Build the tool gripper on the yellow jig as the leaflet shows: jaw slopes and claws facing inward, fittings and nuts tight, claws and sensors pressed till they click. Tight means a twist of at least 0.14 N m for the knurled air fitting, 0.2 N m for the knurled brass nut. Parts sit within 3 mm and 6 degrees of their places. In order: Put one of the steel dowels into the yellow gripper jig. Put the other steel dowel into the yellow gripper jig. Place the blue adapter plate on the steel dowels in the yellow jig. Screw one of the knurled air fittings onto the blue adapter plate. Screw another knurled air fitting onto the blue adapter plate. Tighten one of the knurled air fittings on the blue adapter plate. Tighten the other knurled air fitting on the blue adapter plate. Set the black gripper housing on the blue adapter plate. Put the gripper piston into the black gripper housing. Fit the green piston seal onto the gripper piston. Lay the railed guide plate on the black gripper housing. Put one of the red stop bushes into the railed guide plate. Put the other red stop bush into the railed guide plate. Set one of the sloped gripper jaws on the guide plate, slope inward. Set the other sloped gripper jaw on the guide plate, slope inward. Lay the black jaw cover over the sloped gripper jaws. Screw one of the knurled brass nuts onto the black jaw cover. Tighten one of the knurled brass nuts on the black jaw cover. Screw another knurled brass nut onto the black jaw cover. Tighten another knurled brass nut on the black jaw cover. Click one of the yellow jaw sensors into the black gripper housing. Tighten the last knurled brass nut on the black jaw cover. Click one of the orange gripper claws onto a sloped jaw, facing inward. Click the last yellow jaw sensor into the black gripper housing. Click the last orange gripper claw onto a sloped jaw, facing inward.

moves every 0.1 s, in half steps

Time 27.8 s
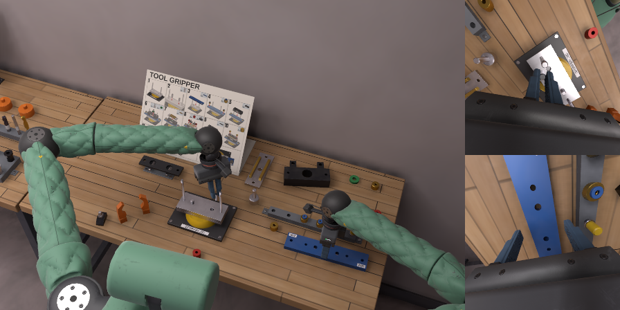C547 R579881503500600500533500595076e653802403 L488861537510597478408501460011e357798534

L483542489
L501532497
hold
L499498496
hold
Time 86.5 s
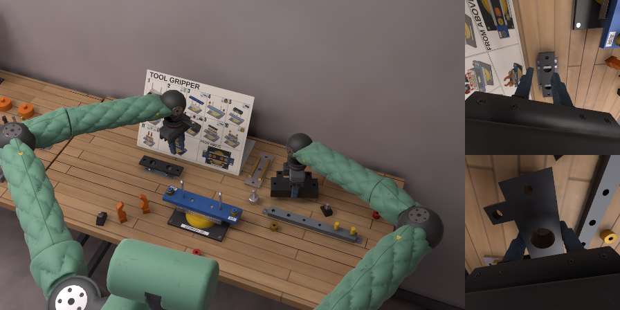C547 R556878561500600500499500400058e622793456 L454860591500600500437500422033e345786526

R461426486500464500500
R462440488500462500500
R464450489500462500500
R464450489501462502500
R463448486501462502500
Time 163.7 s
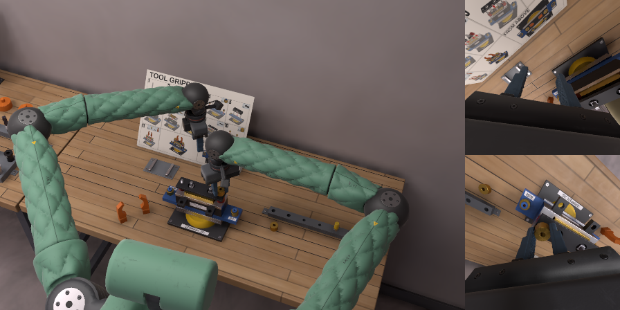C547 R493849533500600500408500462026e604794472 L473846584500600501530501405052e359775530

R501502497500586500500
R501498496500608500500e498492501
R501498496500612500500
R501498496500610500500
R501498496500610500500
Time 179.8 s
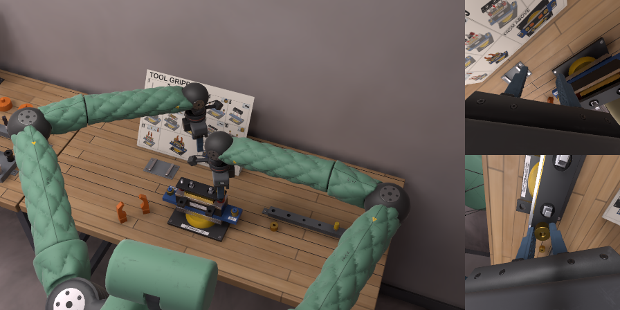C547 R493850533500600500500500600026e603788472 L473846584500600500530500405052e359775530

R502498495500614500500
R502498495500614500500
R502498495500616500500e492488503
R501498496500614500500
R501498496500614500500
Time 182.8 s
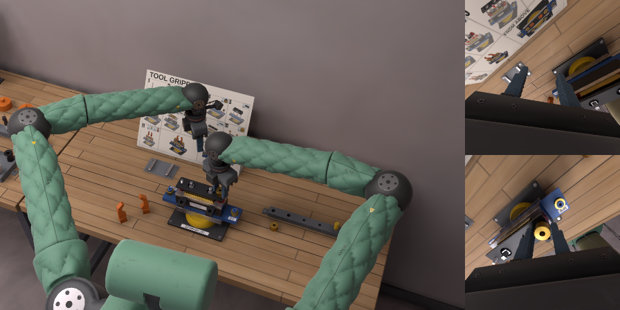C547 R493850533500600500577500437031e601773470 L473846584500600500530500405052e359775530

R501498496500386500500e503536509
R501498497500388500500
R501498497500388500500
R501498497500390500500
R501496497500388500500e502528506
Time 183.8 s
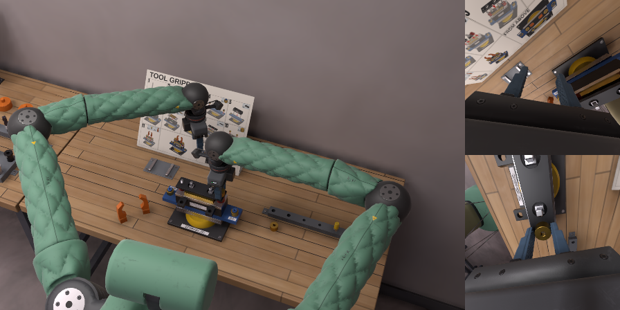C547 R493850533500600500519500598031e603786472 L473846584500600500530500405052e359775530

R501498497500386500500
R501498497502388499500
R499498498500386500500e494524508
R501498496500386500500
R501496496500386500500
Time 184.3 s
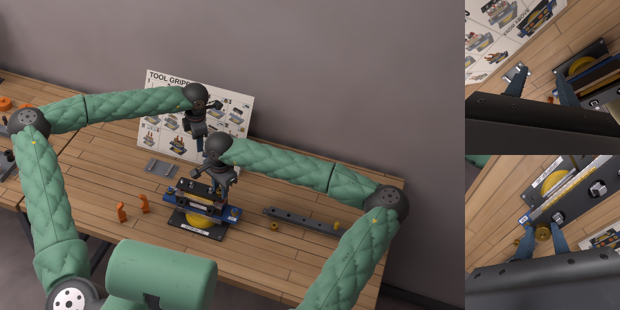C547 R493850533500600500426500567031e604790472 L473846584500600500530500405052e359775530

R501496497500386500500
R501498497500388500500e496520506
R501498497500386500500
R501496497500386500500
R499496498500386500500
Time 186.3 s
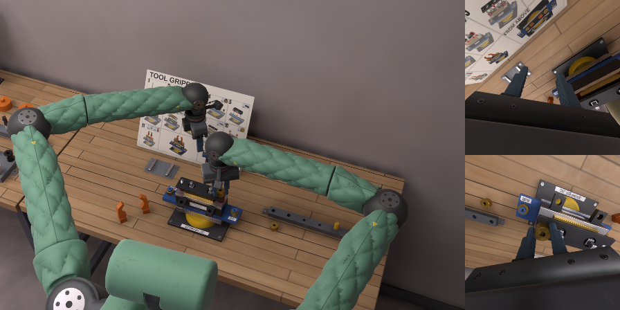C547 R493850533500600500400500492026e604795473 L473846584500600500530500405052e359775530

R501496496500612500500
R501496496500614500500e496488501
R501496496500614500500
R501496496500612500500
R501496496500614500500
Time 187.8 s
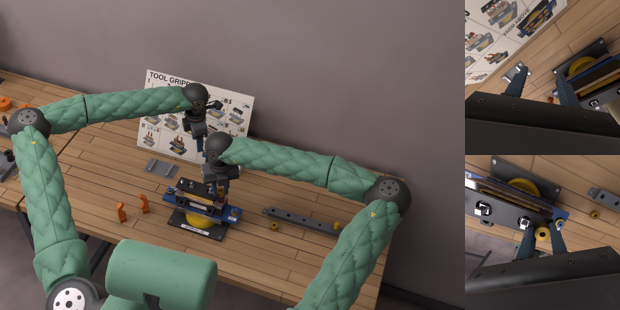C547 R493850534500600500599500512026e602781471 L473846584500600500530500405052e359775530

R500496494500616500500
R500496494500614500500
R500496494500614500500e490482501
R500496494500614500500
R500496494500612500500
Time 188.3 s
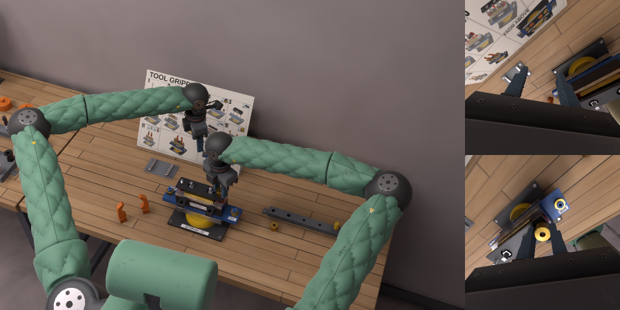C547 R493850534500600500561500421026e601774470 L473846584500600500530500405052e359775530

R500496494500614500500e488480502
R500496494500614500500
R500496494500604500500
R498496494500566500500
hold
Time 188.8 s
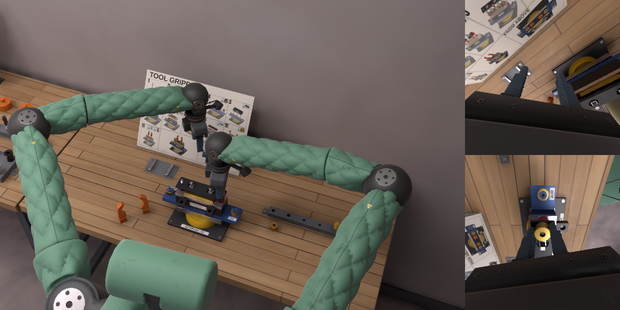C547 R493850533500600500484500401026e599767469 L473846584500600500530500405052e359775530

hold
hold
R499496496501500502510
R499496496501500502505
hold
hold
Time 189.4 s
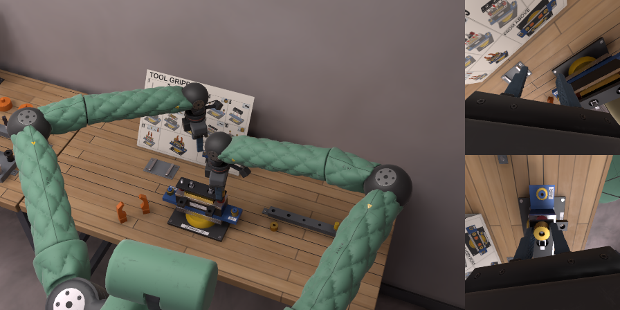C547 R493850533500600500483500401031e599767469 L473846583500600501530501405052e359775530

R501498497500476500500
R503498497500436500500e498526511
R503498497500406500500
R501496497500396500500
R499498498500396500500
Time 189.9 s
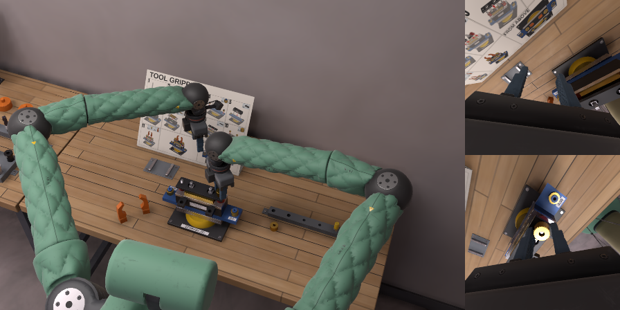C547 R493850533500600499549500413031e600771470 L473846584500600500530501405052e359775530

R501498497502396499500e501534510
R501496497503396501500
R501496496500394500500
R501498497500394500500
R501498497500396500500e501530508
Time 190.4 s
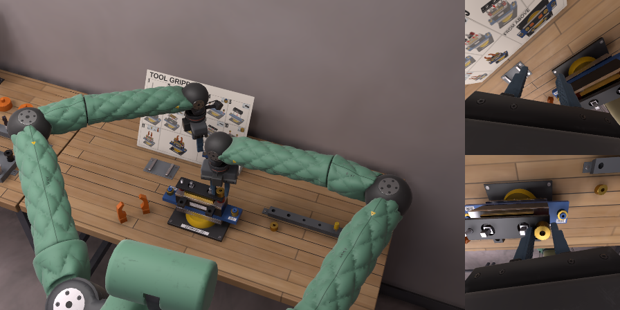C547 R493850533500600500600500491031e602778471 L473846584500600501530501405052e359775530

R501498497500394500500
R501496497500396500500
R501498497500396500500
R501498497501394502500e500526506
R501496497501394502500
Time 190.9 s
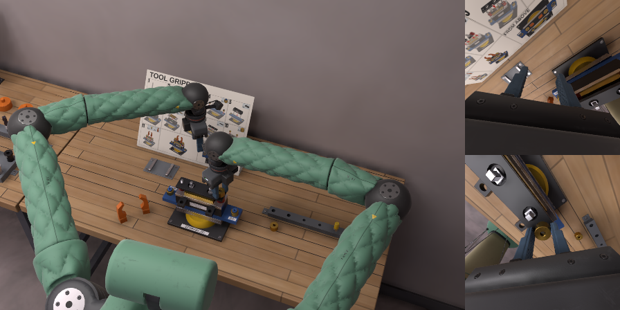C547 R493850533500600500564500577031e603784471 L473846584500600500530501405052e359775530

R501496496500394500500
R501498496502398499500
R499498498502396499500
R501498497500394500500e496526508
R501498497500396500500
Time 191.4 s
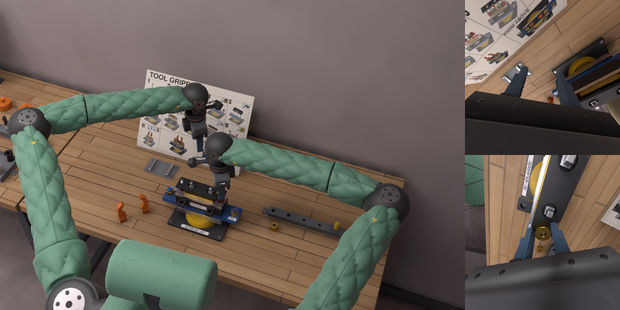C547 R493850533500600500475500597031e603789472 L473846584500600500530501405052e359775530

R501496497500396500500
R501496497500394500500e498520505
R501496497500394500500
R501498497500396500500
R501498496500398500500
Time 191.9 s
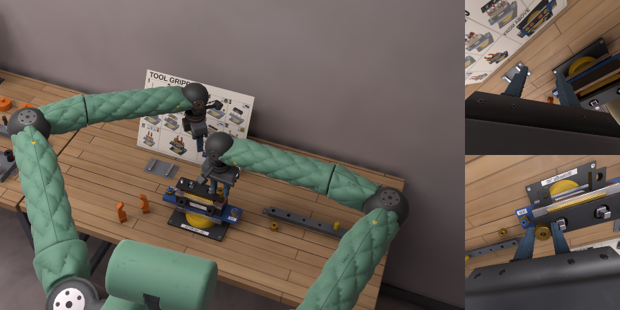C547 R493850533500600500406500535031e604792472 L473846584500600501530501405052e359775530

R501498496500394500500e498520505
R501496497500418500500
R501496497500462500500
R499498498500490500500
hold
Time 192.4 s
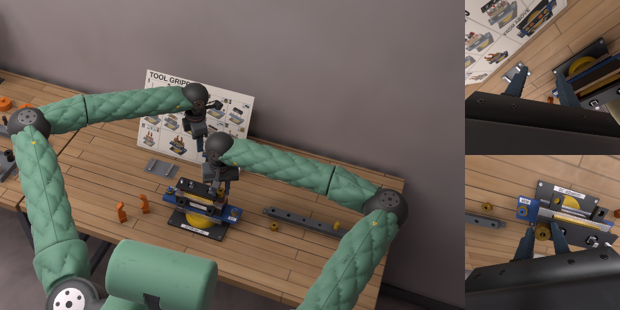C547 R493850533500600500401500488031e604794472 L473846584500600501530501405052e359775530

R501498497500500500469
hold
hold
hold
R501496496500524500500
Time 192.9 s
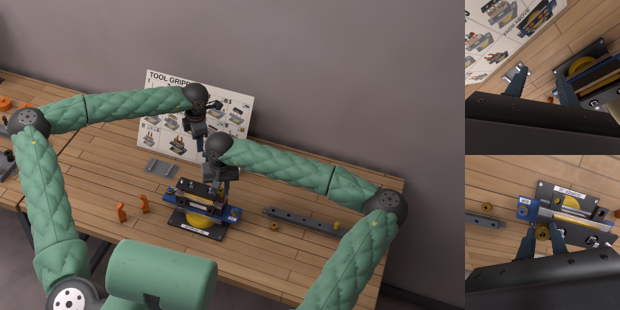C547 R493850533500600500401500490026e604794473 L473846584500600500530501405052e359775530

R501496496500568500500
R501496496500600500500
R501496496500608500500e496490501
R501496497500610500500
R501496496500612500500
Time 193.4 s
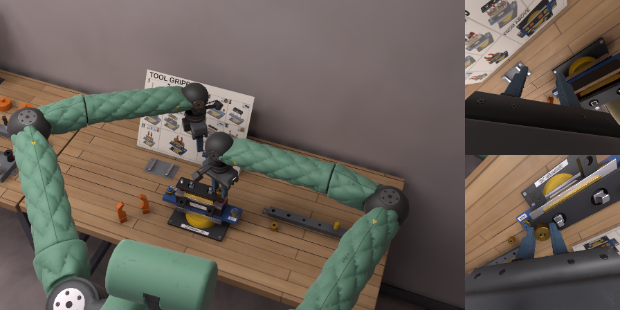C547 R493850533500600500431500572026e604791472 L473846584500600501530501405052e359775530

R501496496500610500500
R501496496500610500500
R502496495500610500500e494488502
R502496495500610500500
R502496495500612500500
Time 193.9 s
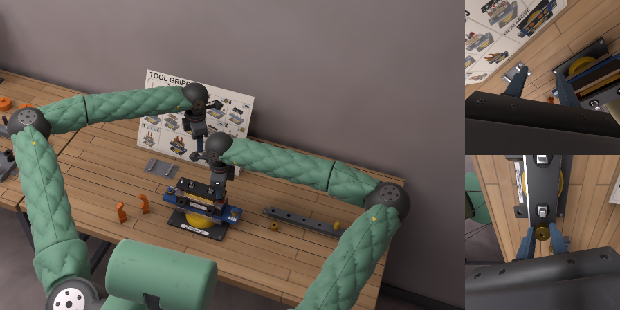C547 R493851533500600500524500597026e603787472 L473846584500600500530500405052e359775530

R502496495500610500500e494488502
R502496495500612500500
R502496495500610500500
R502496493498606501500
R502496493498594501500e494488502
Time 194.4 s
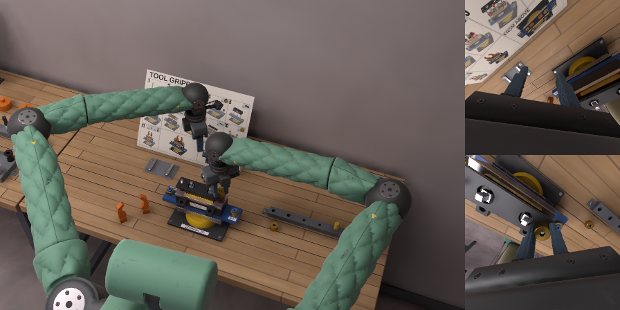C547 R493851533500600500594500534026e603783471 L473846584500600501530501405052e359775530

R501496496500582500500
R499496498500572500500
R500496500500568500500
R501496497500564500500
R501496497500560500500
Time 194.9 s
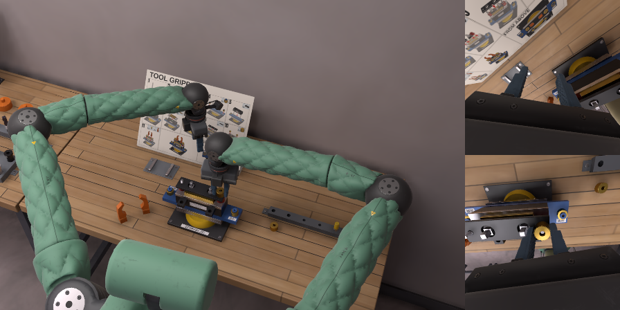C547 R493851533500600500596500473027e602778471 L473846584500600500530500405052e359775530

R501496497500556500500
R501496497500542500500
R501496497500520500500
hold
hold
R501496497502502499510
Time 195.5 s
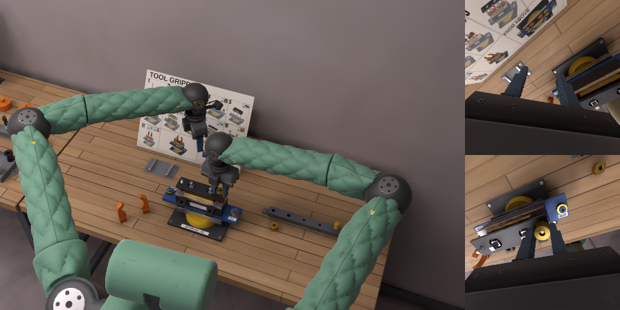C547 R493851533500600500588500452026e602777471 L473846584500600501530501405052e359775530

R501496497502502499505
hold
hold
R501494497
R501472497
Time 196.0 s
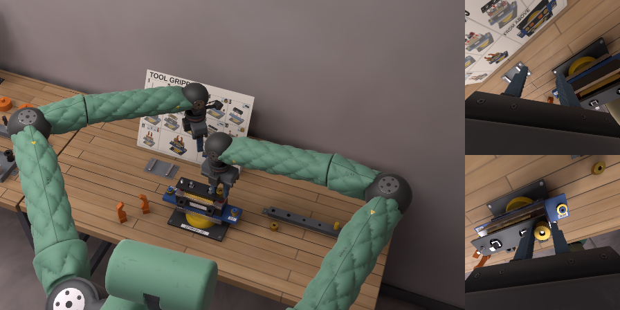C547 R493850533500600500587500451031e602777470 L473846584500600501530501405052e359775530

R507448495e500480494
R535446492
R566460487500500500503 L504496494500498500500
R591488482 L522504479500490500500
R604508482 L543512461500482500493
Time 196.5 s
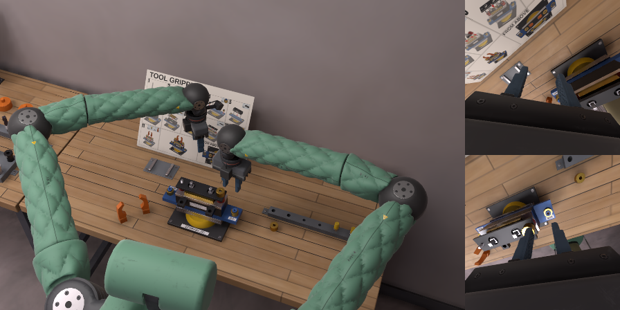C547 R505841531500600500587500451034e610773462 L475846582500600500533500406052e360775531

R610518482 L565520443500472500500
R610520482e564526441 L578524432500466500500e566496523
R606520481e559524441 L582528426500462500500e574494522
R604518482e557526439 L580526427500462500500
R608518481e554530438 L581528424500462500500
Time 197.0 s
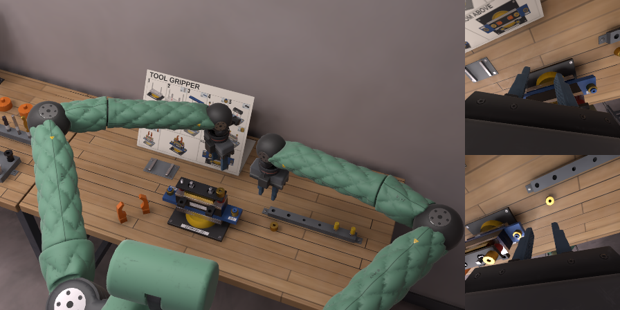C547 R533847527500600500587500451034e628778444 L494854566500600500560500420045e374773535

R608520483e552530437 L584526425500462500500
R606520481e546530439 L583526428500462500500
R606518481e544528438 L583528428499462498500
R607518483e540528439 L582528426499462498500
R607518483e535530443 L580528427500462500500
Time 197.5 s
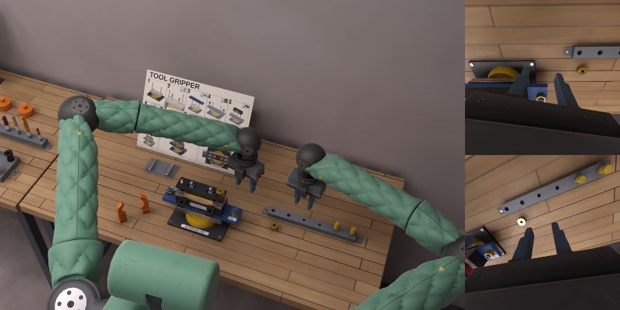C547 R562852523500600500587500451034e642784425 L516862547500600500584500445045e395771538

R607520483e532526442 L580530427500462500500
R602518483500500500500e527522446 L579530429499464498500
R604518482 L575538431499464498500
R604520482 L565544439499468498500
R596530485 L538554463500480500500
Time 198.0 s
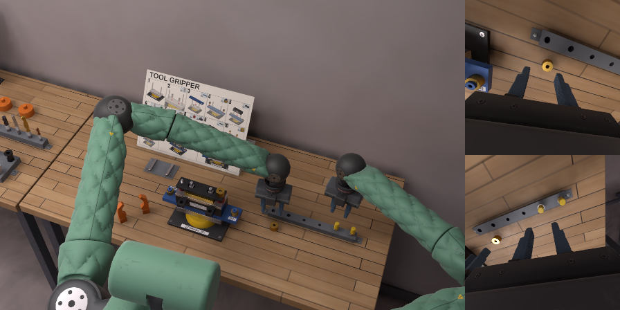C547 R591858519499600500587501451034e650790407 L537872529500600500597500476045e419772539

R583540487 L512554487
R550548493e507526489 L497534499
R516550497e500518506
R497530499e497514516 L496496499
hold
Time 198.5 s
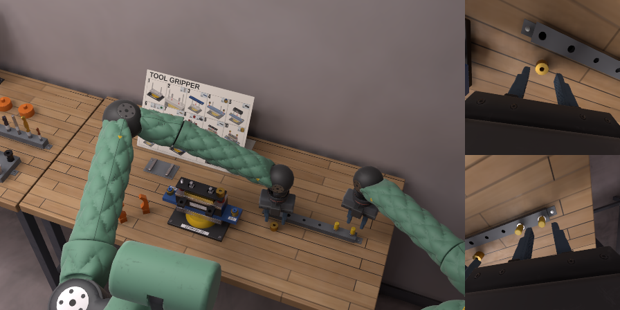C547 R603870517500600500587500451034e652795402 L538880527499600500598500478045e422776540

L499496498
hold
R497498499
hold
R496496499 L496498499
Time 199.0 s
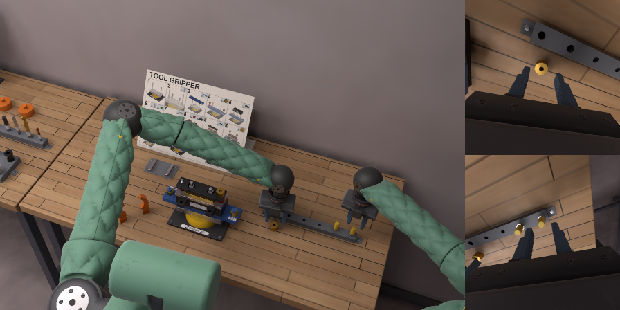C547 R603870517500600500587500451034e652795402 L539880527499600500598500478045e422776540

R492496501 L492496501
hold
hold
hold
L499522498
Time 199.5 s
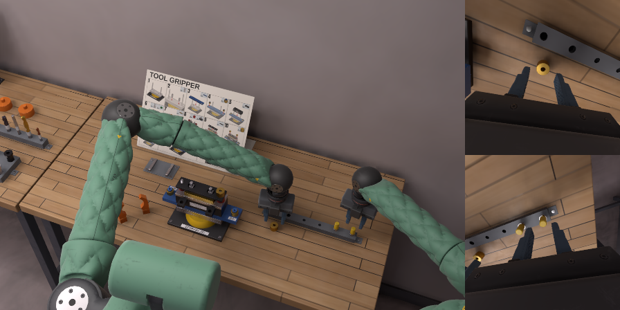C547 R602870517500600500587500451034e652795402 L538880528500600500598500478045e421776540

L499546498501500497500
L499548498
L497532499
hold
L497502497
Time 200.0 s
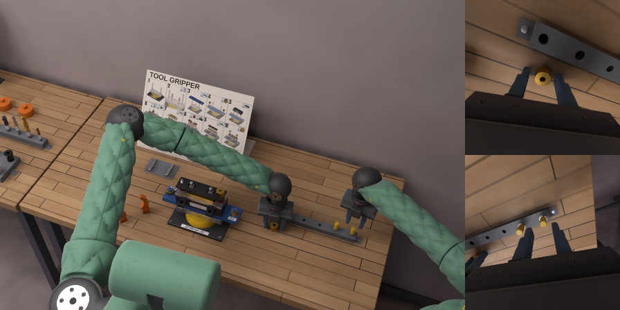C547 R602870518500600500587500451034e652795402 L538889527500600500598500478045e423782541

L497496499
hold
L498496501500500500460
L497498499500500500460
L497498499500500500460
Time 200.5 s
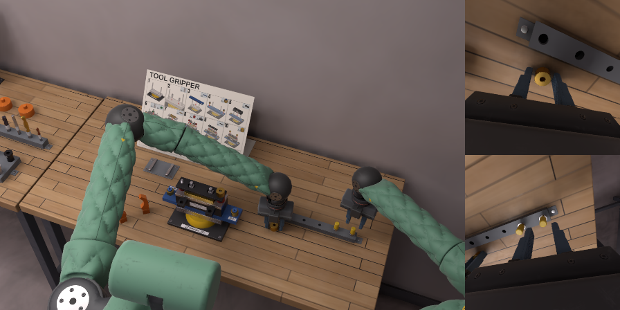C547 R602870517500600500587500451034e652795402 L538889527500600500598500478027e423782541

L497498499500500500463
hold
hold
L497492499
L497470499e508492497
L494442502500496500500e496476495
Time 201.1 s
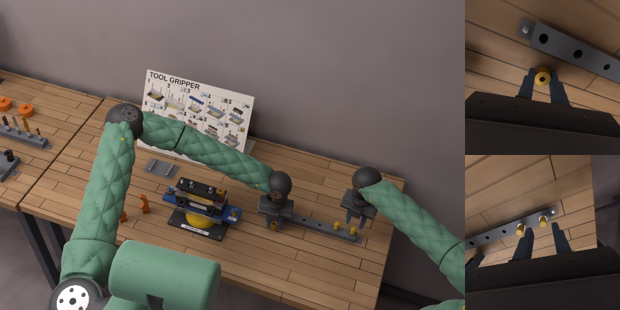C547 R602870518500600500587500451034e652795402 L538886528500600500598500479026e423780541

L475422513500486500500e468464494
L453414528500474500500
L437414537500466500500
L432422541500462500500
L429426545500460500500
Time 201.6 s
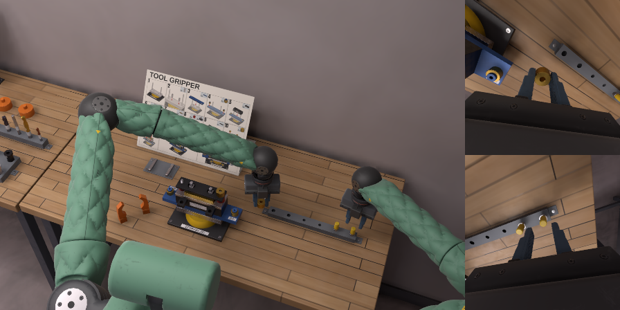C547 R602870517500600500587500451034e652795402 L525865536501600501600499506026e407768539

L430426542500460500500
L431430538500462500500e437470484
L429434534498462501500
L427440528498462501500
L426444524501460502500
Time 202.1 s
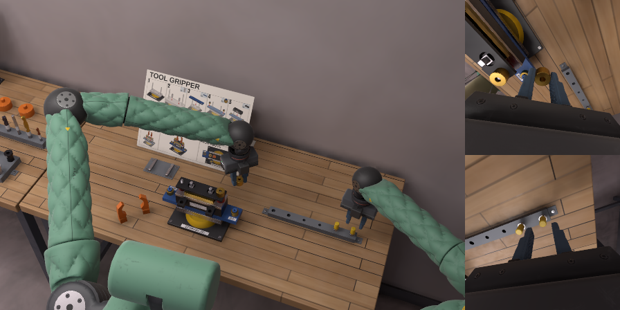C547 R602870517500600500587500451034e652795402 L506848545501600500591499540026e386760533

L422450519501460502500
L424458512500462500500e441486478
L422464509500462500500
L422468502500462500500
L421474499500462500500
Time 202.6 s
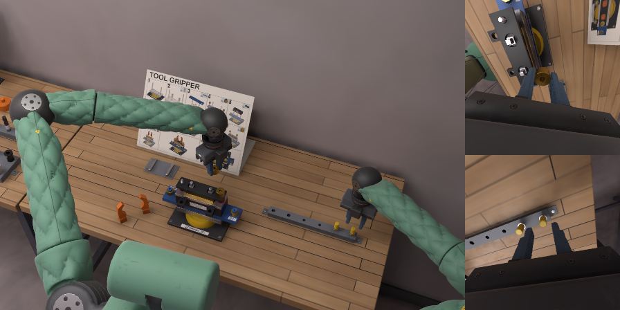C547 R602870517500600500587500451034e652795402 L486839548501600501571499570026e366755526

L418478495500460500500
L419482493499462503500e442500474
L418484491499462503500e441500470
L420494490500462500500e439510471
L426508490500466500500e445518477
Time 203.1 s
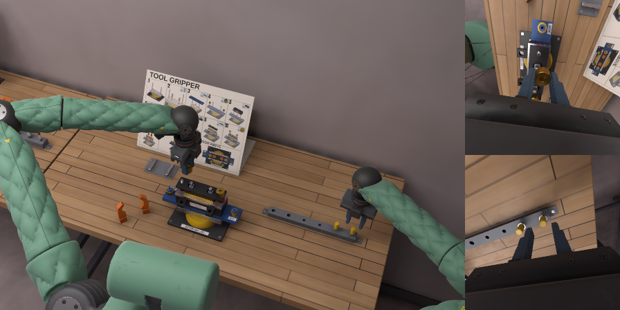C547 R602870517500600500587500451034e652795402 L465837546500600501542499591026e346755516

L452530496500478500500
L482544498
L497534499
hold
L501496497500500500500
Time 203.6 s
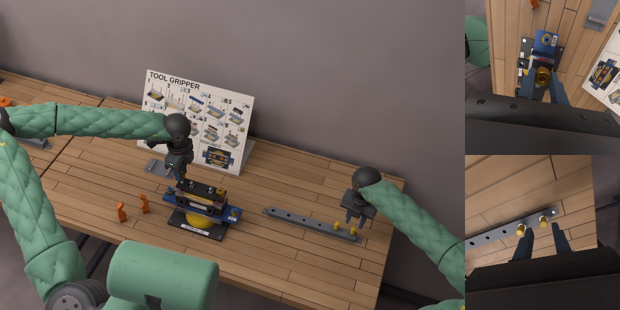C547 R602870518500600500587500451034e652795402 L461844546500600500537500593026e341759515

hold
L499498496
L499506496
L499516496
L501516497
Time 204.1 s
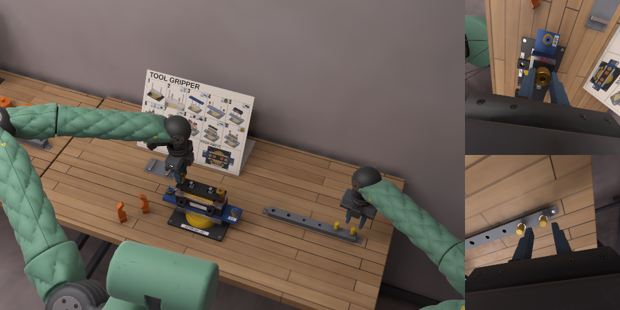C547 R602870518500600500587500451034e652795402 L461846546500600500537500593026e342760516

L499512498
L499512498
L499512496500506500500
L499508496500542500500e513510512
L499502498500582500500e508514512
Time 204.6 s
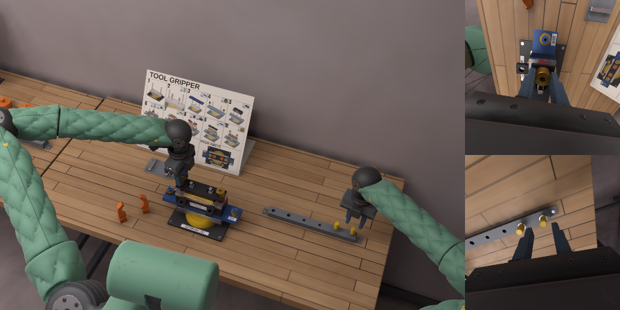C547 R602870518500600500587500451034e652795402 L462849546500600500555500584026e342762517

L499498496500602500500
L499498496500608500500e507522513
L497498497500610500500
L497498497500608500500e506520511
L497498497500606500500
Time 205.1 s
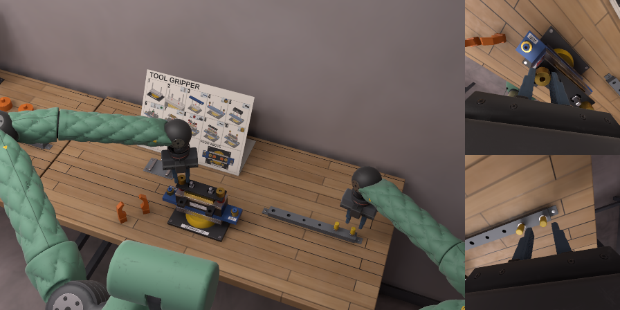C547 R602870517500600500587500451034e652795402 L462849546500600500600500501026e341766518

L499498496500608500500e508518512
L499498496501606502500
L499498496501608502500
L499498496500608500500e508518510
L497498497500610500500
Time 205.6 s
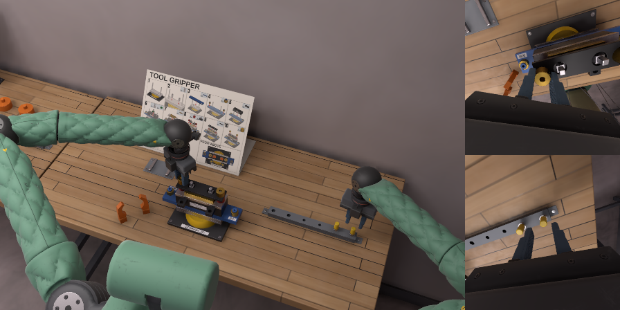C547 R602870518500600500587500451034e652795402 L462850546500600500557500418026e340771519

L497498497501610502500e508514510
L497498497501608502500
L499498496500608500500e508514510
L499498496500608500500
L497498497501608502500e508514510
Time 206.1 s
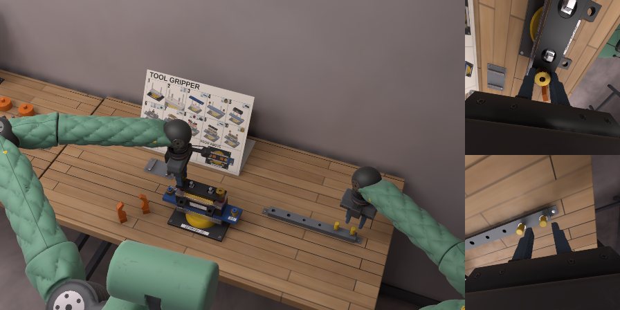C547 R602870518500600500587500451034e652795402 L462850546500600500462500407026e339774519

L497498497500608500500
L497498497500606500500e510514509
L497498497501606502500
L499498496500608500500e510512509
L499498496500606500500
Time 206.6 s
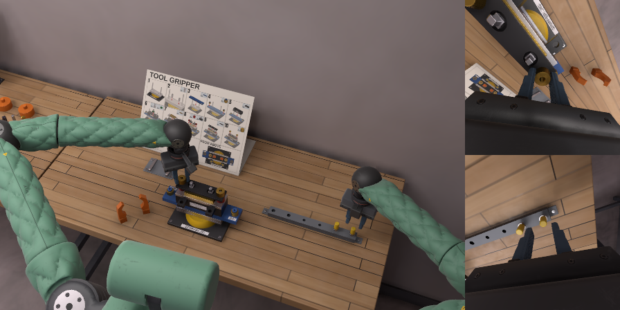C547 R602870518500600500587500451034e652795402 L462850546500600500402500480026e338777520

L499498496500608500500e510514509
L497498497500608500500
L497498497500608500500e512510509
L497498497501608502500
L499498496501610502500
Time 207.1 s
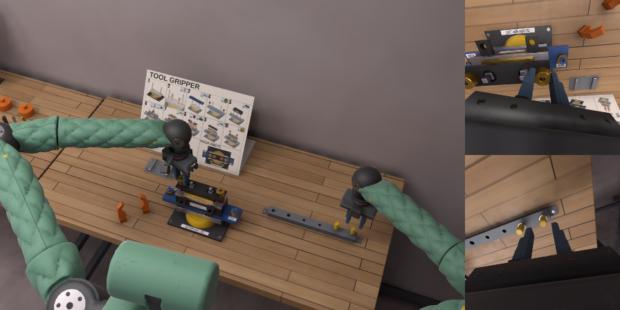C547 R602870517500600500587500451034e652795402 L462850546500600500429500570026e338780520

L499498496500600500500e510514509
L499498496500566500500
hold
hold
hold
L497498497500500500510
